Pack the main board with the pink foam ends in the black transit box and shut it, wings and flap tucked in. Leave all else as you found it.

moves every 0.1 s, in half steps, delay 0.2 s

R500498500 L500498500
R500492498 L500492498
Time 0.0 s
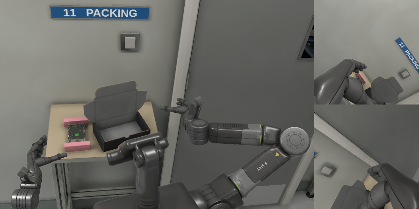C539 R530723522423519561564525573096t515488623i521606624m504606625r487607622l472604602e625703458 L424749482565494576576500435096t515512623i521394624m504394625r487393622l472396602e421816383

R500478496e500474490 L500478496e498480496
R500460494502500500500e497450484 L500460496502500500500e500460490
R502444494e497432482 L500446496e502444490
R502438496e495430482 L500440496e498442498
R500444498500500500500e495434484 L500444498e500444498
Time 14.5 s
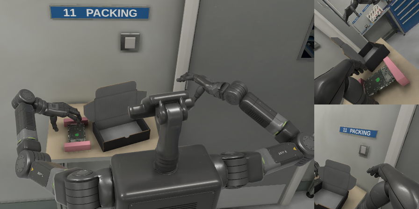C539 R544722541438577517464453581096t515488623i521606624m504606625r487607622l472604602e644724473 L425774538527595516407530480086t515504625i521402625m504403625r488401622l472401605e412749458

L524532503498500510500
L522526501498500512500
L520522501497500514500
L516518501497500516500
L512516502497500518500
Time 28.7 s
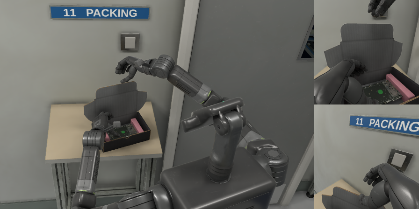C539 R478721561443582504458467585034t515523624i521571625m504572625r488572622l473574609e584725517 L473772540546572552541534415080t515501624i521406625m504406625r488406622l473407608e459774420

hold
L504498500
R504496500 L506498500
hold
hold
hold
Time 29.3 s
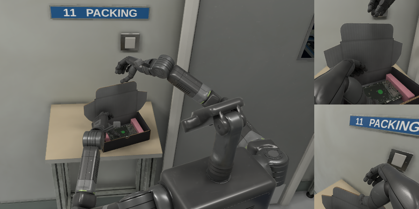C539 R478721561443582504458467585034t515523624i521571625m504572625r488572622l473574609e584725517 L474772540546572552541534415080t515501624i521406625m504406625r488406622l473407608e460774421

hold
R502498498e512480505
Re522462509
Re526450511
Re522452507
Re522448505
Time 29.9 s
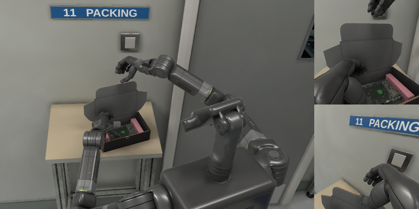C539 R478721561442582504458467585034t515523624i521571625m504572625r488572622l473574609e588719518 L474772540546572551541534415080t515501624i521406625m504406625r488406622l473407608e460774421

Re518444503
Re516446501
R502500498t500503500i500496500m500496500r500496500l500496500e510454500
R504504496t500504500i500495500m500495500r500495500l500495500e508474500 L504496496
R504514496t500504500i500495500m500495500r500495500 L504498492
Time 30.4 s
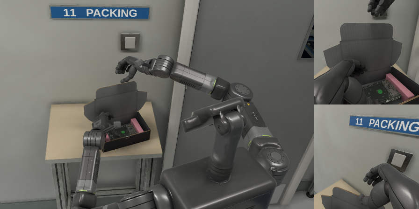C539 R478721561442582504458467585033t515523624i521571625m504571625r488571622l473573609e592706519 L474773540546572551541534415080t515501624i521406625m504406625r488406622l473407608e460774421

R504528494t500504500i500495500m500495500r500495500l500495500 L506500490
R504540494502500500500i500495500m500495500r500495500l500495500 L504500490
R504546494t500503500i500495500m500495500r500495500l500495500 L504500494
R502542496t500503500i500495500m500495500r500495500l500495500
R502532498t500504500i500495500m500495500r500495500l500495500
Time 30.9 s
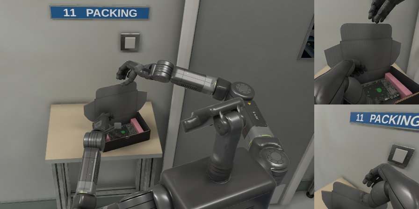C539 R479728560443582504459466584019t515528624i521562626m504563625r488563622l472565609e594709519 L475773538546572552541534415080t515501624i521406625m504406625r488406622l473407608e460775419

R502520500i500494500m500495500r500495500l500495500
R502508502t500504500i500494500m500494500r500495500l500494500
R500498502t500504501i500494500m500494500r500495500l500494500
Rt500504500i500494499m500494499r500494500l500494500
Rt500505500
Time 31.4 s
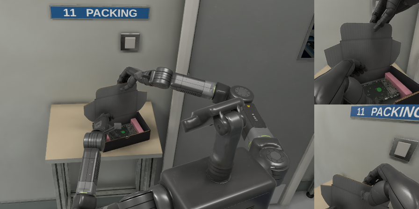C539 R479733561443582504458466584006t515534624i521555626m504554626r488555622l472557609e594712520 L475773538546572551541534415080t515501624i521406625m504406625r488406622l473407608e460775419

Ri500498500m500498500
R502498498500502502500t501508498i500496499m500499500r500495500l500495500
R504498496504500504500t501516494i499491496m500497498
R506500492508500506500t502523490i499486493m500495496
R507500486516500507500r501496498e518514501
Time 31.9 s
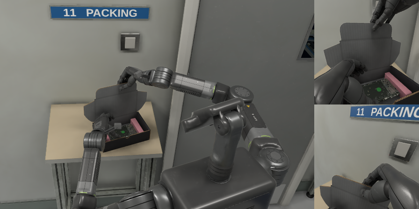C539 R479733561442581505459466585000t515537625i521552626m504551625r487549622l472551610e593712520 L475773538546572551541534415080t515501624i521406625m504406625r488406622l473407608e460775419

R509502480524500511500i498485494m501494497r501495498l501499499e526528501
R511504476531500515500m501494498e526542501
R513510475535500517500t501521492r501497498
R513512475537500518500
R511516478537500518500
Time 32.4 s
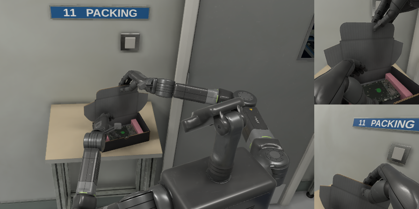C539 R480733558435574519463448577000t516539624i521553626m504550625r488547622l473548609e598717520 L475773538546572551541534415080t515501624i521406625m504406625r488406622l473407608e460775419

R511520480537500518500t501520492i499483493r500498499
R509524482537502518500
R509530484537502518500e509590472
R507536488537502516500
R506540492537500516500
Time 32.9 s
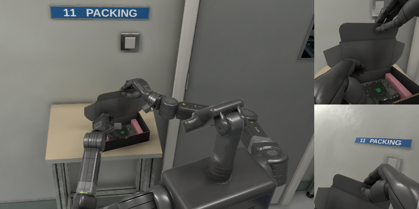C539 R483735552424551540474420554000t516540624i520554626m504550625r488547621l473548609e604740516 L475773538546572552541534415079t515500624i521406625m504406625r488406622l473407608e460775419

R504544498537502516500t501520491i500484493m500495497
R502548504535502517500 Lt499501500
R500552508535502517500e482566457
R498552508535502517500e481536475
R498550506533500517500
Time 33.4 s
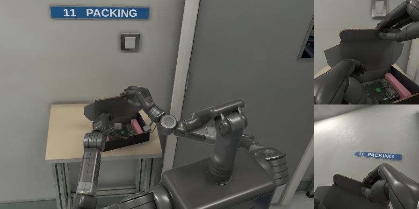C539 R484739551419528552486405529000t517541623i523554626m503552625r487550623l473550609e603756508 L475773538546572552541534415079t515500625i521406625m504406625r488406622l473407608e460775419

R500544504529500515500i497488495r502492496
R500538506523498513500
R498530506514498509500t502522491i497491497
R500526506506498506500
R500520504500500502500
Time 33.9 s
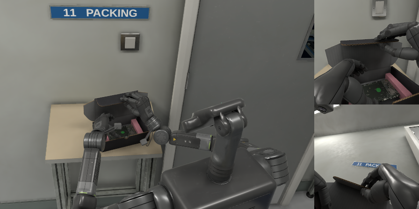C539 R483745552417501556499400500000t515538624i522551625m503553626r487553623l472552610e597759505 L475773538546572552541534415079t515500625i521406625m504406625r488406622l473407608e460775420

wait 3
Rt504523491i499492497
L500500502
L498500502
hold
hold
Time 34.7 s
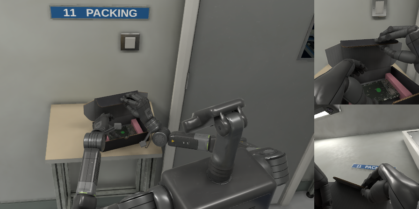C539 R483745552417498556500400497000t515538624i520551626m503553626r487553624l472552610e597759505 L475773538546572552541534415080t515501625i521406625m504406625r488406622l473407608e460775419

hold
R500512504492500498500t503515494i500495498m501495498r501493497l500497499 Lt500497500i500503500m500504500r499503500l500505501
R500508504488500497500t501504499i500499500m500499500r500498499l500499500 Lt500491500i500509500m500510500r499509500l500511501
R502500502480500493500t500499500i500501500m500501500r500501500l500501500 Lt500489500i500512500m500512500r500511500l500512501
R504490500474500489500t500499500i500501500m500501500r501501500l500502500 Lt500489500i500511500m500512500r500512500
R506478496467500487500t500498500i500503500m500501499r501501500l501501499 Lt500490500i500511500m500512500r500512500l499507499
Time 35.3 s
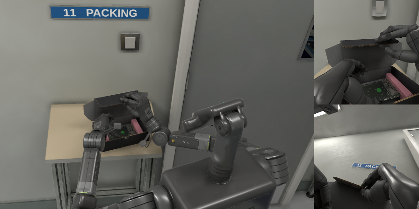C539 R483745552418503557498400502002t515537625i521552626m503554626r486555624l472553611e598760505 L474773538546572551541534415064t515493625i521414626m504414625r487414622l473419610e460775420

R506470494463500486500t500498500m500502500r501502499 Lt500490500i500511500m500511500r500511500l499503500
R506466492461500484500t500494500i500511501m500508500r500507499l500508499 Lt500491500i500505500m500505500r500505500l500503500
R506464490461498484500t500489500i499514500m500510500r501510498l500515499 Lt500497500i500504500m500503500r500503500
R507462488463498484500t500486500i499518498m501512499r500512499l500520499 Lt500497500l500502500
R507462484463500482500t500491500i500511498m501510499r500508499l500512500 Lt501496499i500504499m500502499
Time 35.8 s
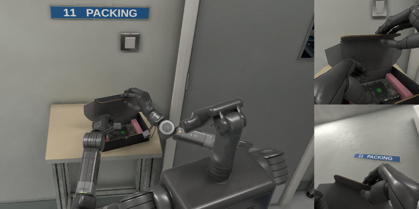C539 R484741551419527553487405528012t515533625i521560627m503560626r487560623l473559609e602762504 L474773539546572551541534415038t515480625i521426626m504427625r487426622l472424609e460775420

R511464476461500482500i501504499r500507500l500506500 L500490502t500498500i500501500m500501500
R519466469461500482500e520414541 L498482506
R539470484461502482500r500502500 L496470506
R558474508463506482500 L496462498
R565482529461510484500 L483456483
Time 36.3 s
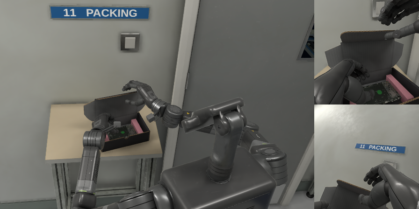C539 R488733545426555539473423557035t515522625i521572625m504572625r488572622l473575609e608742515 L474770540546572551541534415034t515478625i521428626m504429625r487427622l472426609e459774421

R560488538463512486500 L469452465
R548494542463512486500 L448444450496498500500
R538500542463512484500e512446511 L436434443494496500500
R526504545463512484500 L426422449488492500500
R520510547463512484500 L424420465482488501500
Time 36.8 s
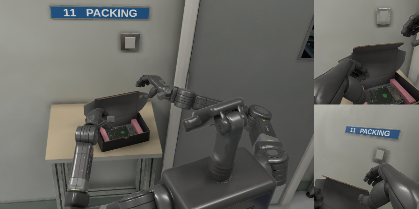C539 R501731553436572527471445578035t515522625i521572625m504572625r488572622l473575609e615732517 L467760533546573551542533415034t515478625i521428626m504429625r487427622l472426609e454771418

R514514547463512486500 L430422495474482501500
R510516550463514486500 L441436522470480501500
R504520550463512486500 L454452550466478501500
R500520550465512485500 L467466565466478501500
R498518542469510487500 L481480569470478501500
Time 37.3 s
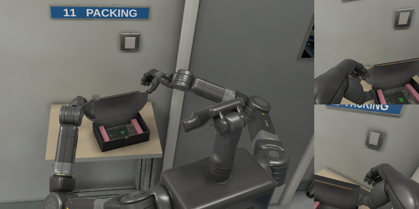C539 R505736565449586506475479594035t515522625i521572625m504572625r488572622l473575609e610721520 L448743531539583540554515417034t515478625i521428626m504429625r487427622l472426609e443753427

R497516534476510489500 L490488560476482503500
R497510522482506493500 L498492544484488503500
R498506512490504494500 L499494528490492502500
R500502504 L500496512
hold
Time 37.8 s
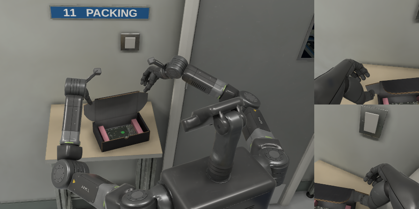C539 R504740572456590492480499598035t515522625i521572625m504572625r488572622l473575609e601718520 L445740544534589529564501423034t515478625i521428626m504429625r487427622l472426609e447740443

R502498498500500500500
hold
hold
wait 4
R500504498t500506500i500496500m500495500r500494500l500495500 L504504498t500494500i500506500m500505500r500506500l500505500
R500512496502502500500e500502500 L504512498
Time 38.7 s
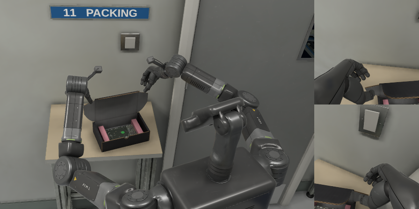C539 R504740573457590491481500598035t515522625i521572625m504572625r488572622l473575609e600718520 L445740545533590528565500424034t515478625i521428626m504429625r487427622l472426609e448739445

R500526492502504502500t500506500i500496500m500495500r500494500e506510500 L506526500502502500500t500494500i500506500m500505500r500506500l500505500
R502536490502504502500t500505500i500496500m500495500r500494500l499495500 L504538502502504502500t500495500i500506500m500505500r500506500l500505500
R502544488502504502500t500505500i500496500m500495500r500494500 L506544502502506502500t500495500i500506500m500505500r500506500l500506500
R502544488502504502500t500505500i500496500m500495500r500494500l500495500 L506542502502504502500t500495500i500506500m500505500r500506500l501506500
R502534490t500505500i500496500m500495500r500494500l500495500 L506534502502504500500t500495500i500506500m500505500r500506500l501506500
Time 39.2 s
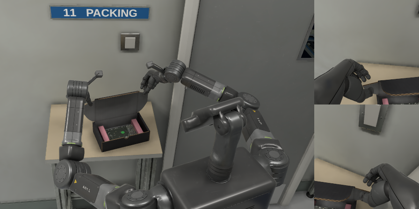C539 R504746572456590493483499598022t515529625i521566625m504565625r488564622l472568609e601720520 L446746545533590529564501423019t515471625i521437626m504436625r487436622l472433610e449742443

R502524494502502500500t500505500i500496500m500495500r500494500l500495500 L504524500502502500500t500495500i500506500m500505500r500506500l500506500
Rt500505500i500496500m500495500r500499499l500495500 L502510502t500495500i500506500m500505500r500506500l500506500
R500504500t500505500i500496500m500495500l500495500 L500502502t500495500i500507500m500505500r500500499l500506500
R500498502t500506500i500496500m500495500l500495500 Lt500500499m500505500l500505500
Rt500506500i500496500m500497500l500495500 Lt500500499m500506500
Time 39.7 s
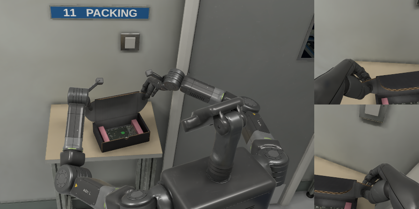C539 R504752571456590496485497599006t515537625i521560625m504557626r487558621l472560609e602724519 L446752546534590529562502421004t515464625i521447626m504444626r487444622l472444610e450746442

Rt500500499i500495500m500500499l500495500 Lt500490497i499505498m500502499r500501500l500505500
Rt500500499i500495500 Lt501481494i499508496m500502497
R502498498498504502500i500495500 L502498498502498500500t501483495i499506497m500501498
R502498496498508504500t500508498i500499499m500498499l500498500 L500498496502494498500t502483494i500508496m501503497r501502499
R504498492496514506500t501517495i500496498m500496499 L502498492502486494500t502485495m501505498r501503499
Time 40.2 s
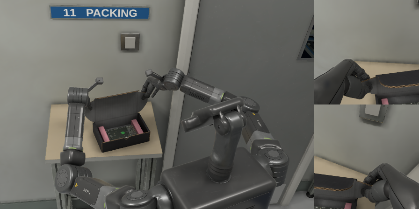C539 R504753571456590495484497599003t515538625i521554625m504557625r488558621l472553609e602724519 L446753546534590529562502421000t515462624i521449625m504445625r487442622l472450610e450746442

R506498490494518508500t502524491i499492496m500493498r500498500 L502498490502480490500t502483494i499511496
R508498490492526510500t503524490i499489495m500492497r500498499 L505498488503474486500t502481492i498512495
R505498488493530514500t503522491m501491496r500497499 L505498488505470484500t502479491i498513494m500506497r500503499e502516490
R505500486493532514500r501497499 L507500486505468484500
R505500484493532516500e500508498 L507500486505466484500
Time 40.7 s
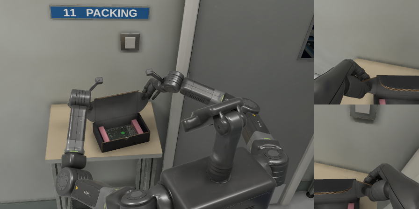C539 R504753570450586499499501600000t515541624i521553625m503557626r487558621l472552609e603726519 L447753545535586536573499431000t515461624i521449625m504445625r488443622l472450610e450748441

R503500484493534516500 L511500486505466482500i499512495
R503502484491534516500 L511500488505468482500
R499502482491532516500 L513502487507468482500
R499502482493532518500 L516502489507468484500
R495502480495532516500 L518502489507466486500
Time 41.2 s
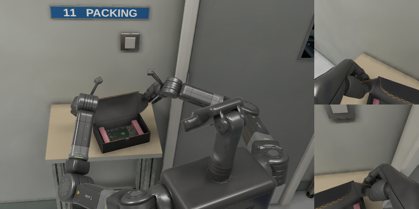C539 R505753566439579510528510595000t515540625i521552624m505556625r488559621l472552609e602729519 L449753542535579551589490455000t514461624i519449625m504446624r487442621l472450610e453754439

R493502480495534514500 L520502491505466488500
R491502478496536510500 L520502493506464490500
R491502480498536508500 L522502493504464494500t505479491i501513494m500504498
R491500480500536506500t504523490m500494498e456502496 L522502495504464498500
R489500480502536504500e452498494 L522502497504464500500
